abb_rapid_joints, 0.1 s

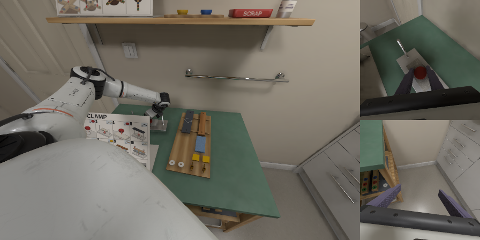R joints -30 18 20 121 -140 52 -21, 395 -357 790, 70 12 -71, 17 -99 0, 128. L joints 87 63 -119 81 -120 78 128, 433 610 847, -9 59 -80, 99 14 0, 42. Torso joints 401. Base. Head 42 42. Camera 132 56 1377, 55 50 -67, 67 -74 0
T_ROB_R: MoveAbsJ [-30.4,18.0,19.8,120.8,-140.1,52.4,-21.2], vmax, fine, tool0;
T_ROB_R: g_MoveTo 128.0;
T_ROB_L: MoveAbsJ [87.4,63.4,-119.4,80.8,-119.6,78.2,127.7], vmax, fine, tool0;
T_ROB_L: g_MoveTo 42.2;
Set_torso [401.4];
Set_base [0.0,0.0,0.0];
Set_head [42.0,42.0];

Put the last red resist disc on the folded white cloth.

T_ROB_L: MoveAbsJ [87.4,63.5,-119.4,80.9,-119.6,78.2,127.7], vmax, fine, tool0;
T_ROB_L: g_MoveTo 58.2;
Set_base [-0.1,0.1,0.0];
